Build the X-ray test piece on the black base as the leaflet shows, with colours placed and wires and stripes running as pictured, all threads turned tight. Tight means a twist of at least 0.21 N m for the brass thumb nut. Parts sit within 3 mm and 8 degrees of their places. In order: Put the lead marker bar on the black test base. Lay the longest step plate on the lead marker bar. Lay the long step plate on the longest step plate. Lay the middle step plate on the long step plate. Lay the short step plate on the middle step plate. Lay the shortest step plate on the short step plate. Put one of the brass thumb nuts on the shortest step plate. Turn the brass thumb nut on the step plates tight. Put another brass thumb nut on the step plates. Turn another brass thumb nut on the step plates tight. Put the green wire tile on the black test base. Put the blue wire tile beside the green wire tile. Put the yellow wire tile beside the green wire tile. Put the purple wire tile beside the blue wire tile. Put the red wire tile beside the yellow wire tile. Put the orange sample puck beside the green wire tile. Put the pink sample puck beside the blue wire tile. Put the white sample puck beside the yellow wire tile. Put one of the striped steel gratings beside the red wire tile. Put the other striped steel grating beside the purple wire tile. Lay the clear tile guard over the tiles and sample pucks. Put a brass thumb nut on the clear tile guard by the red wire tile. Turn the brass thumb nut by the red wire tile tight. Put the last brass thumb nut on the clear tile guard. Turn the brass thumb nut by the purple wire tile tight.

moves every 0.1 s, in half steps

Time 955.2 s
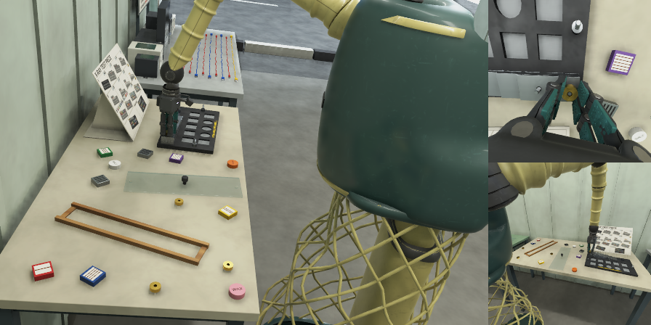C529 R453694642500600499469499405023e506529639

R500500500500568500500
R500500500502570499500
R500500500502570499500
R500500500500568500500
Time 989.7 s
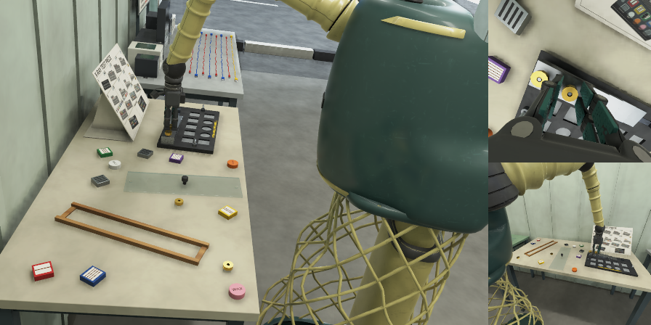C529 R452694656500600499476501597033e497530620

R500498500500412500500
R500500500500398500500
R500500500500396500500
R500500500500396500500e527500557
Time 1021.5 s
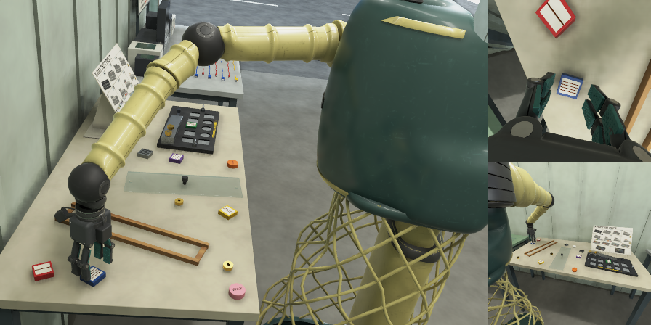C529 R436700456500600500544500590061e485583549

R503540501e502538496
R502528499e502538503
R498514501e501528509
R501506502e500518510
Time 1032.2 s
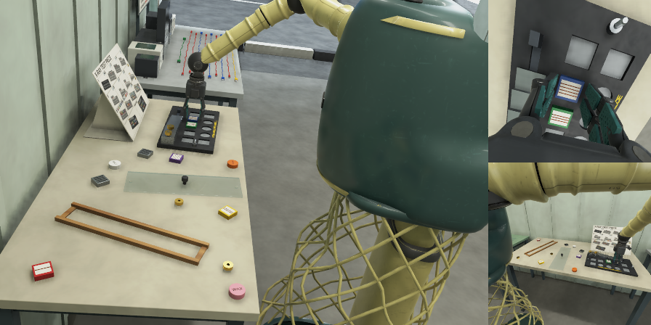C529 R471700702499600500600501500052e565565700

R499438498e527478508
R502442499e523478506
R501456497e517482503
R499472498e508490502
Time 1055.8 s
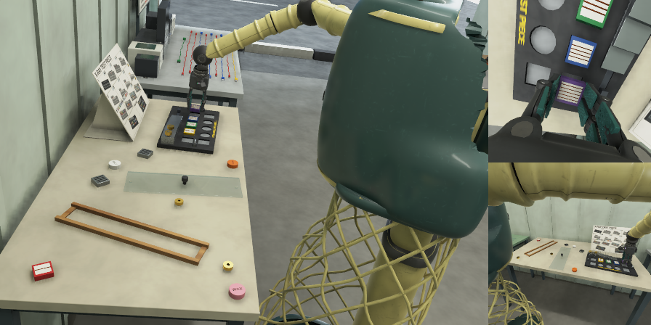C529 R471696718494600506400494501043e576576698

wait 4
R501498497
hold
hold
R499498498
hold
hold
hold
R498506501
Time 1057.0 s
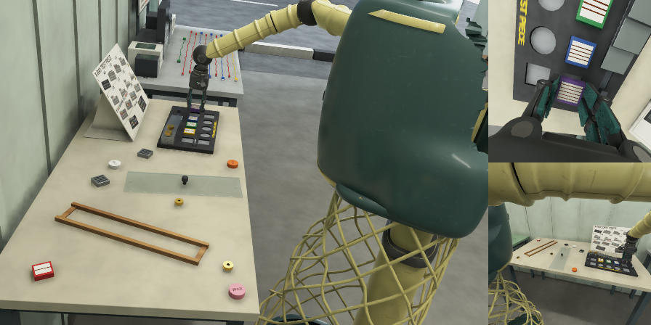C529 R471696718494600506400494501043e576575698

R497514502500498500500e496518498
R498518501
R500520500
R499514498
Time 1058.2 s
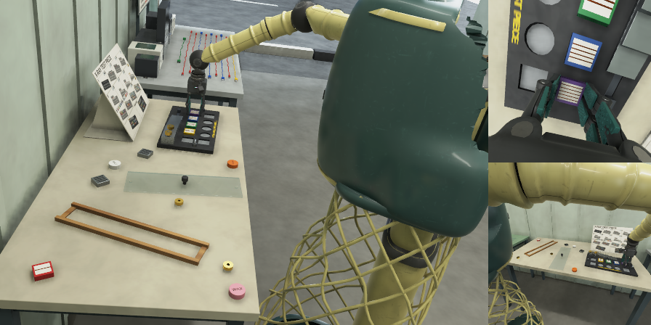C529 R470702718500600500400500500043e572582696

R500500500499500498500
hold
hold
R499498498500500500510
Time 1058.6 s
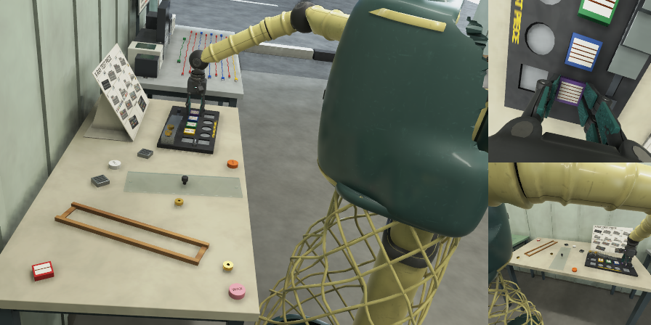C529 R470702718500600499400500500043e571583696

R499498498500500500509
hold
hold
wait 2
R502488499
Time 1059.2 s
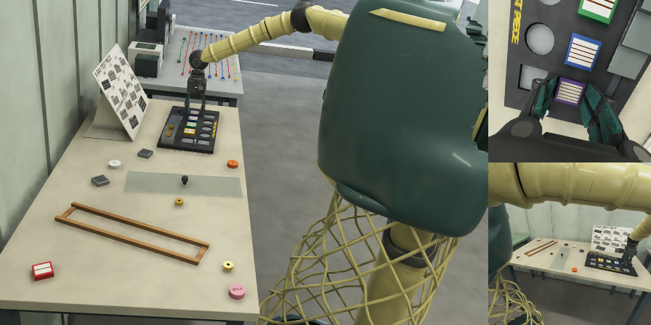C529 R470702718500600499400500500052e571582696

R502474499
R499452498e517474508
R499432496e520468511
R499412498e521454510
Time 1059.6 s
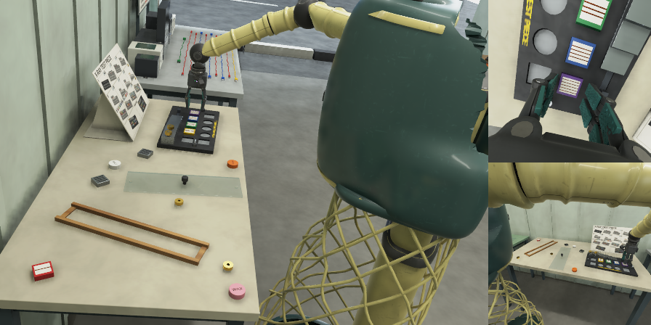C529 R471693718500600499400500500052e574577698

R499402498e526446509
R499400498e522448507
R499400498e523452506
R499400498e525454505
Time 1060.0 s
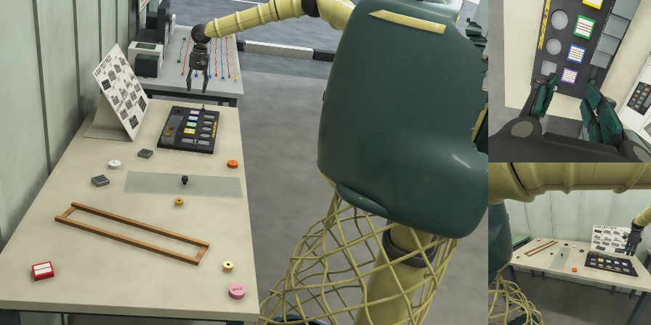C529 R470672718500600500400500500052e580566699

R499398498e519456504
R499400498e520456501
R500400500e519454499
R499398498e516458499
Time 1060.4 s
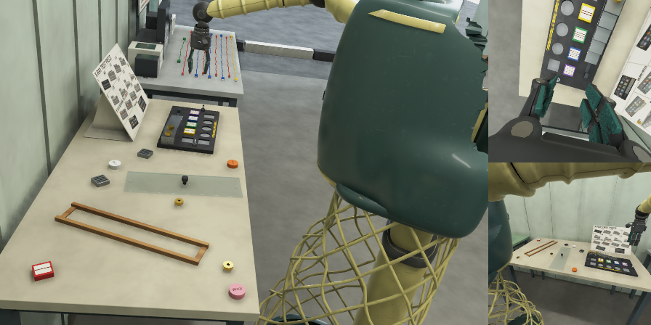C529 R470650718500600499400500500052e584556700

R499400498e513462498
R497410499e509464496
R499424498e507468495
R499446498e505480497
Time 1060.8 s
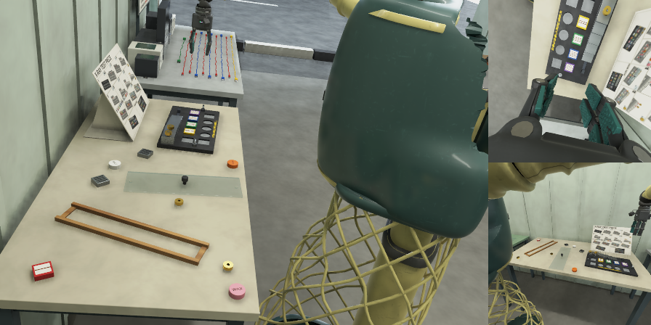C529 R470631718500600499400500500052e587548700

R499466498
R499486498
R499494498
hold
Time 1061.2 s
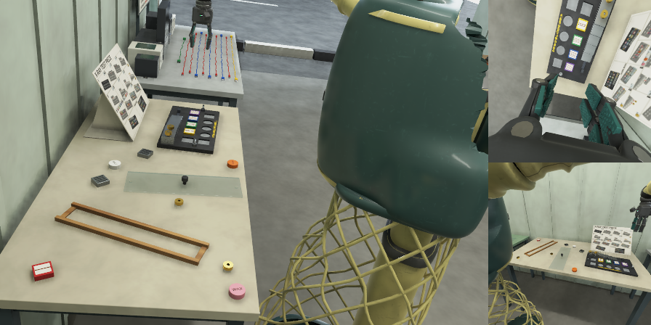C529 R470626718500600499400500500052e587547699

hold
B500500501
B500500508
B500500521
R495500496 B500500536
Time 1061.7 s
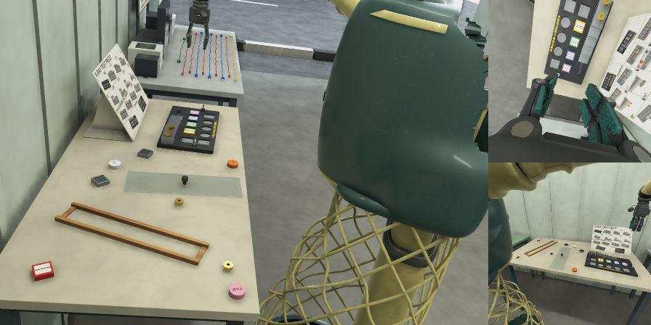C529 R467626716500600499400500498052e582547698

R493500493 B500500549
B500500559
R497498492 B500500567
R498496494 B500500572
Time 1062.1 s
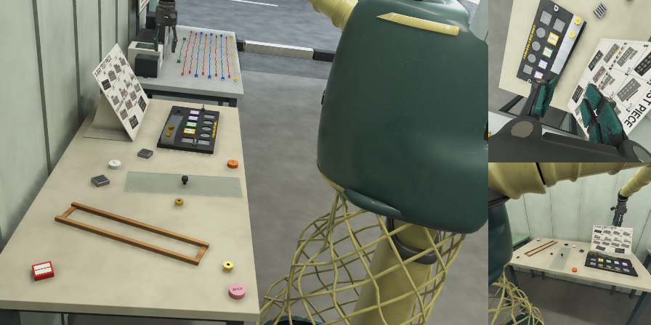C529 R438626690500600499401500483052e552547689

R499498496 B500500573
B500500570
B500500564
B500500555
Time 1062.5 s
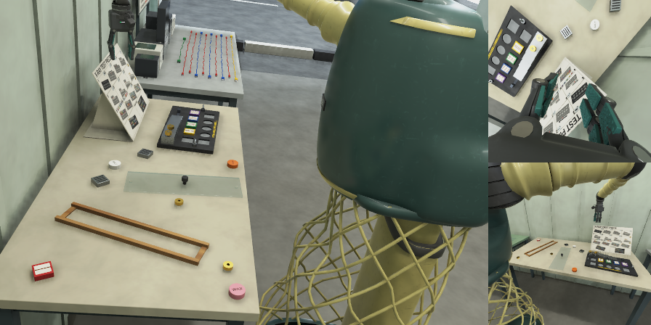C529 R403626643501600499408500460052e518547672

R503496501 B500500543
R504498502 B500500529
R503498505 B500500514
R505498507
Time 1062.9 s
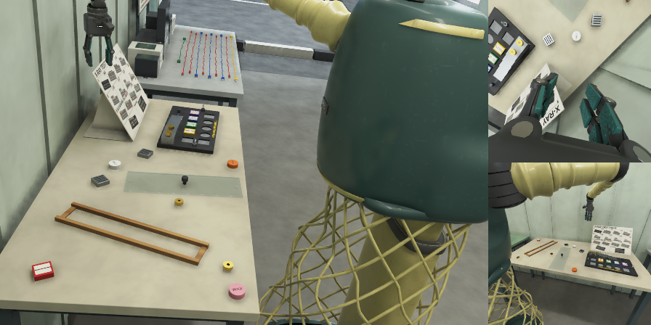C529 R393626622501600500412501452052e505547662

hold
hold
hold
hold
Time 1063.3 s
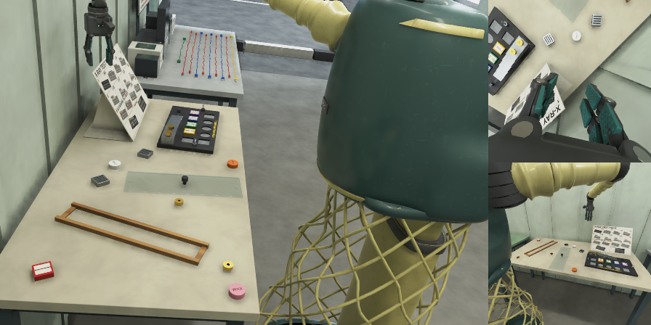C529 R393626623501600499412500452052e505547662

Re497484492
Re496456481
Re494444473
Re494444470
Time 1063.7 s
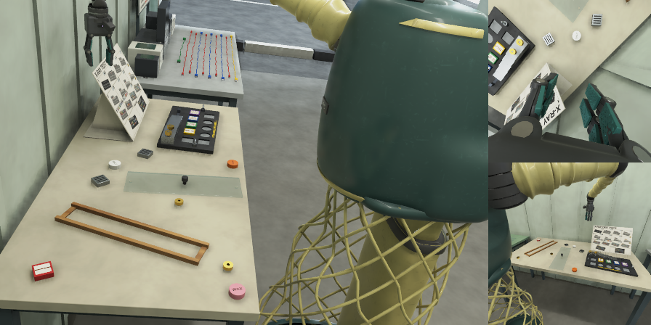C529 R393626623501600499412500452052e504539659

Re495446467
Re492446464
Re493448461
R501498497e489448456
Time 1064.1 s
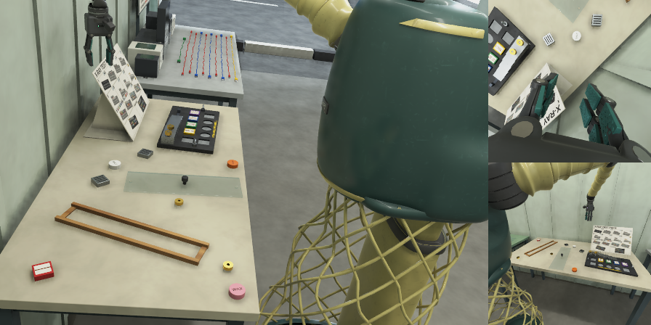C529 R393626623501600499412500452052e503528652

Re489450452
R499496496e488452450
Re489456449
Re488460447
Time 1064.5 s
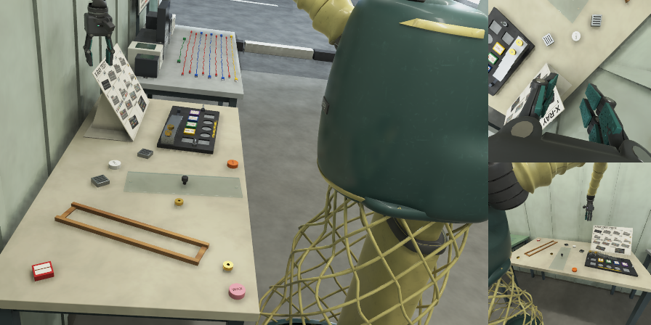C529 R393626623501600499412500452052e501518641

Re489462445
Re486464441
Re488466440
Re486472441
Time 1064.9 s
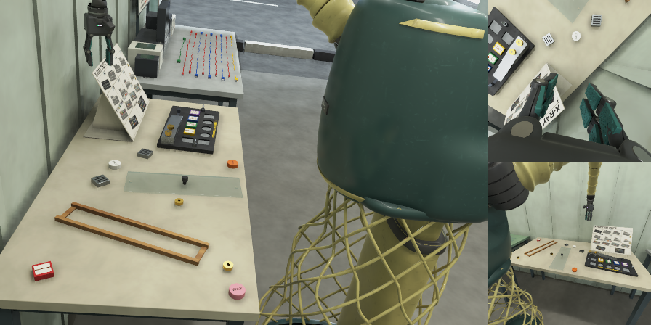C529 R393626623501600499412500452052e498510629

R502498499
Re496492483
hold
hold
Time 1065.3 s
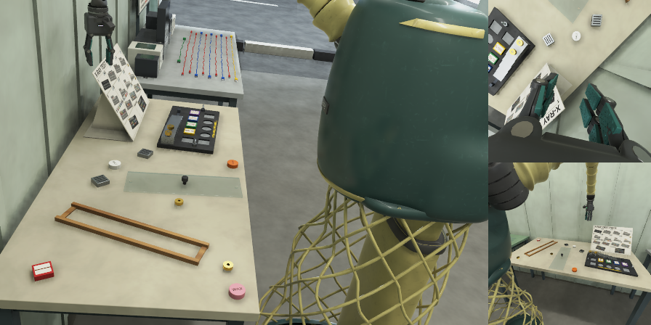C529 R393626623501600499412500452052e497508624

hold
R501502484
R501508470
R504518446
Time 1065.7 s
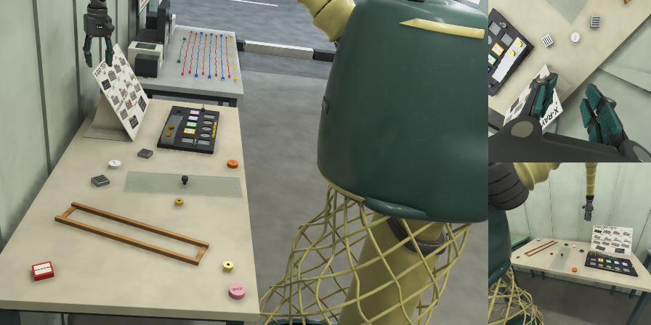C529 R393627620501600499412500452052e496507622

R505528426
R507534408
R508538398e479502449
R509538392e478506447
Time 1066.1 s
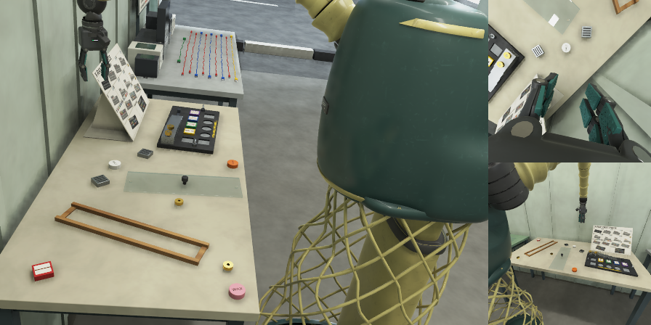C529 R395634602501600500412501452052e492507612

R507538393500498500503e479506441
R508538395e479508437
R507538393e479510437
R507538393e480512436
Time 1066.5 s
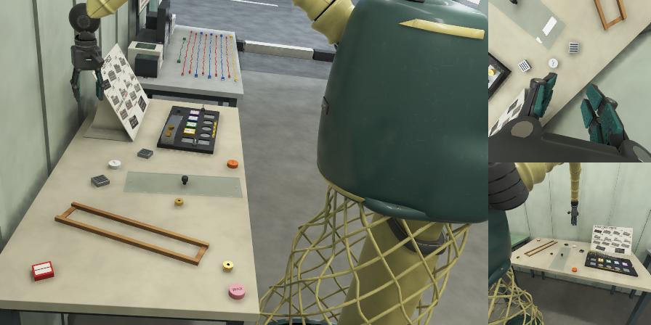C529 R396643579501600500413501451055e487509598

R508538395e479516434
R508540395e481518433
R507538393e482520432
R508538395e484522431
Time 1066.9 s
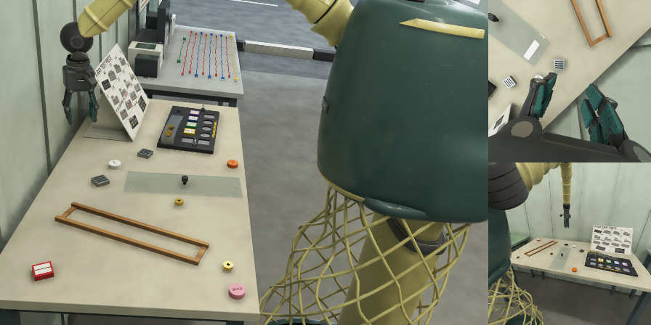C529 R398650559501600500413501451055e483513583

R508540395499498503500e486524430
R505538395499498503500e486528430
R508540395
R506538396
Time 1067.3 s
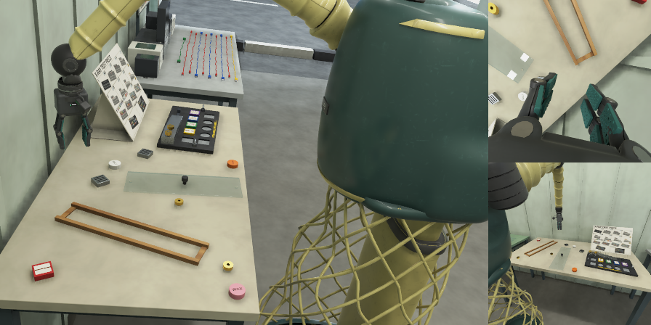C529 R400659536500600500413500451055e480520567

R506538396500500500503
R506538396
R508540395e495542436
R508538395
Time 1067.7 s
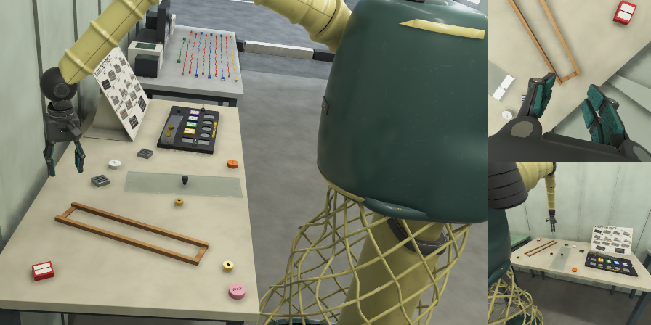C529 R401669510501600500413501451058e478528551

R506540396
R508540395498498501500
R508540395
R508538395
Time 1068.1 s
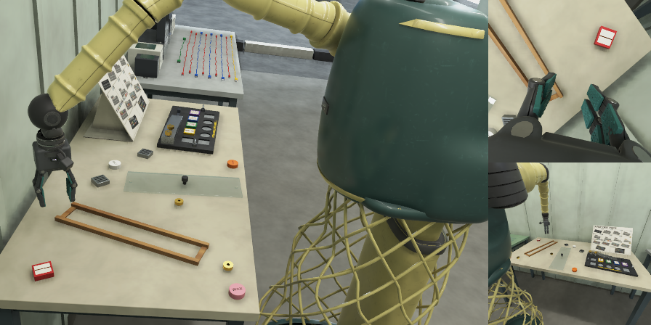C529 R403678488501600500413501450058e478540535

R508538395e501564448
R506538396e494574470
R507540403e491582480
R505538419e492580488
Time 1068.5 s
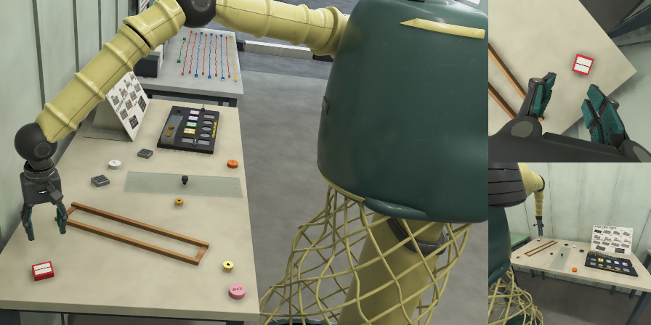C529 R405686465501600500413501450058e478556527

R503536437e499568484
R501528463e504544481
R502518482e502524489
R501508494e499510498
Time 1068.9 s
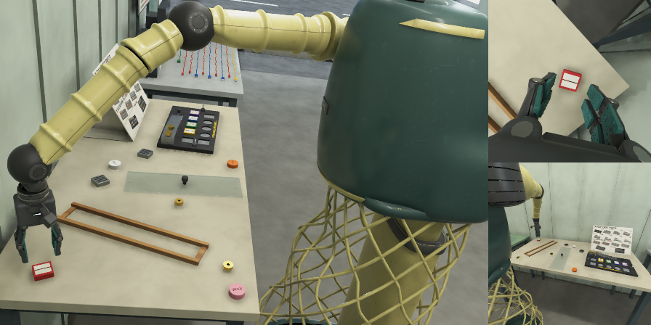C529 R405692456501600500413501450058e478567523

Re498502501
hold
hold
hold
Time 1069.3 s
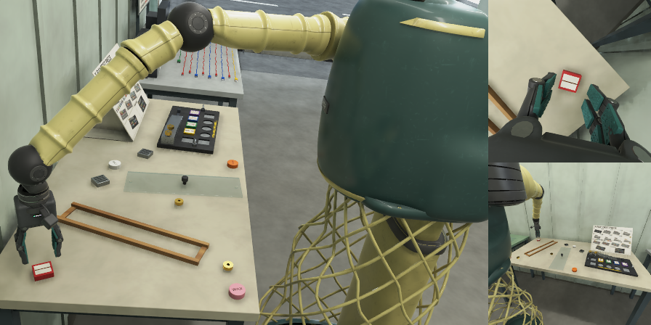C529 R405693456500600500413500450058e478567523

R502516499
R503536501
R502548499
R500550500501498502500
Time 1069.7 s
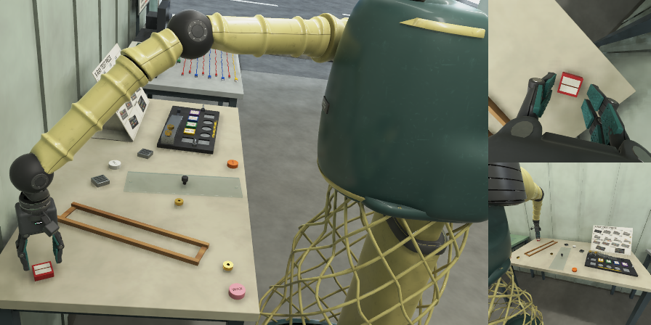C529 R405699456500600500413500450058e478572522

R502542499
R502528499
R500512500
hold
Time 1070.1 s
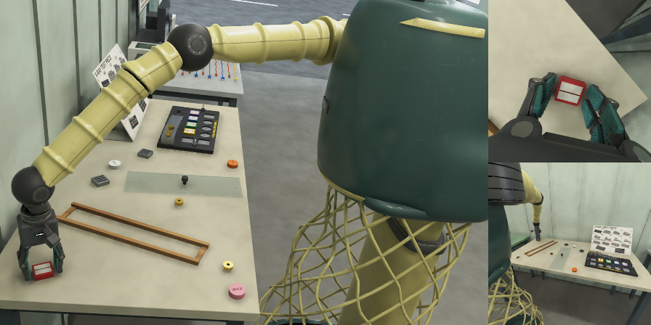C529 R406706456500600500414500449058e479579521

hold
hold
R500500500500500500473
hold
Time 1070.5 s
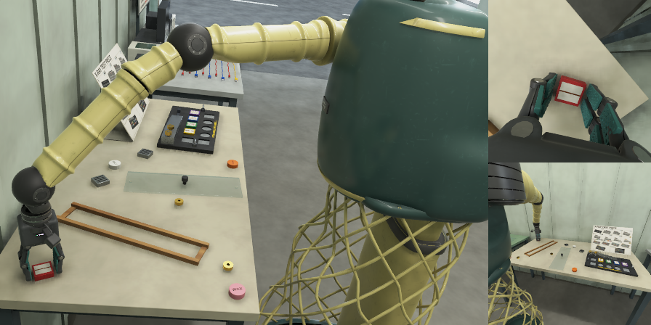C529 R405706456500600500414500449046e479578521

hold
hold
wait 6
R500488500
R501472502
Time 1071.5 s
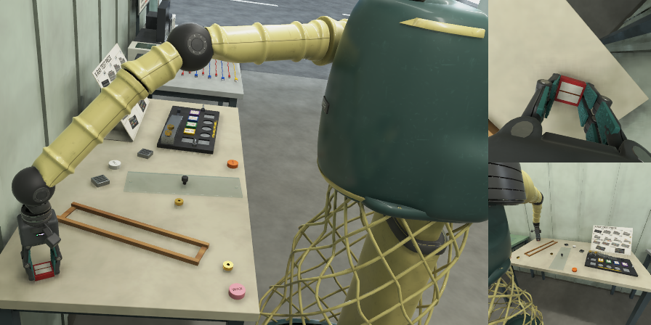C529 R406705456500600500414500449043e479578521

R503448508500502500500e492448517
R507432517
R512432538500502500500
R519444560502504499500
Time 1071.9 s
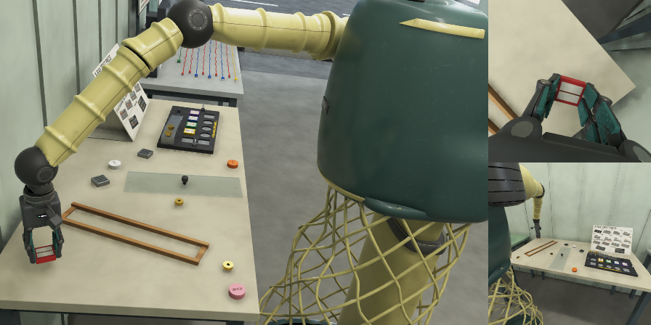C529 R407693460499600500413499450043e477562526

R527464581502506499500
R531482595502508499500
R534492603502508499500e494436562
R535496604502508499500
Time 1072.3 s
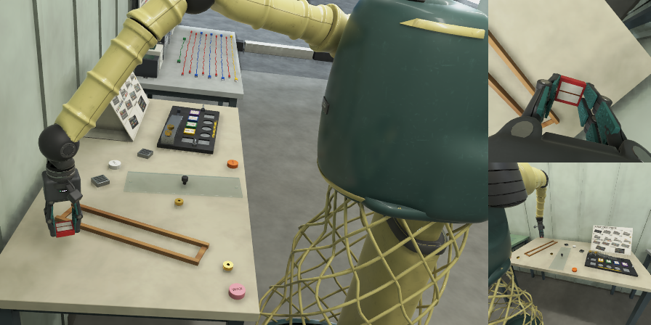C529 R412688476498600501411499454043e476545537

R535500604502508499500
R535500604502508499500
R535498604502508499500
R535498604500508500500e502458552
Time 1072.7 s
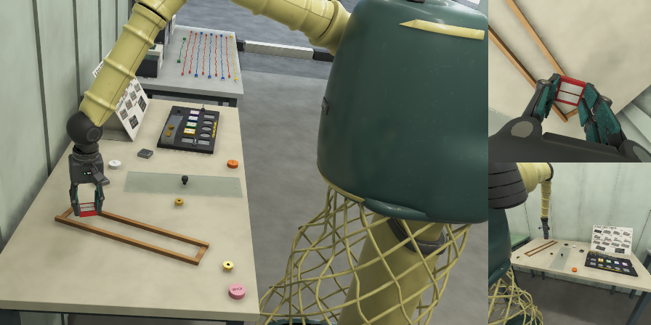C529 R421688502498600501408499460043e477534547

R535500604501508502500e503462554
R534500603503508501500
R536500602502508499500
R533498601502508499500
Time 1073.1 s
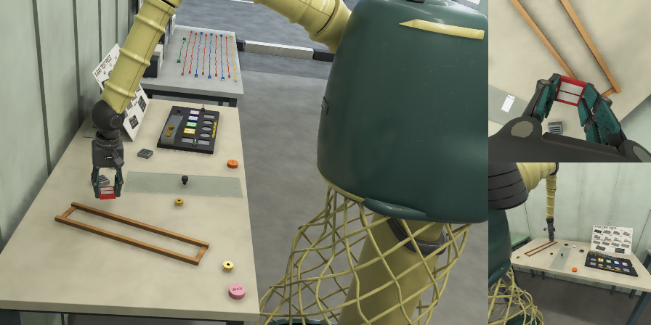C529 R427688521497600502406498465043e478526559

R534498603503508501500
R534498603501508502500e507474549
R536500602501508502500e506478554
R536500602502508499500
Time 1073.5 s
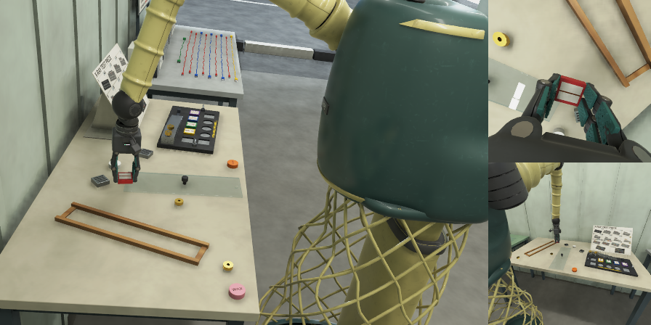C529 R435688546496600502404497472043e479520569

R537498603502508499500
R536498602503508501500
R536498602501508502500
R535500600501508502500
